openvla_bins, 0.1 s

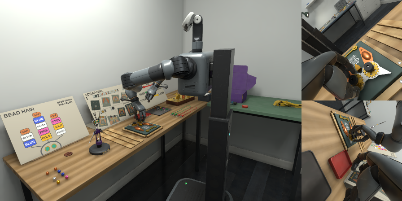R -14 2 1651, -35 82 45, -41 29 -86, 29, tips 17 15 108, 27 77 109, 6 44 74, -13 40 67. L -88 141 1408, 2 96 28, -71 -18 68, 33, tips 16 -23 123, 26 -72 125, 6 -72 124, -13 -41 66. Base. Camera 1378, -4 -96 -28

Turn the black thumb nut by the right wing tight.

128 128 128 128 128 128 76 128 128 128 128 128 128 128 128 128 128 128 128 128 128 127 127 88 116 87 128 128 128 128 128 128 128 128 128 128 128 128 128 128 128
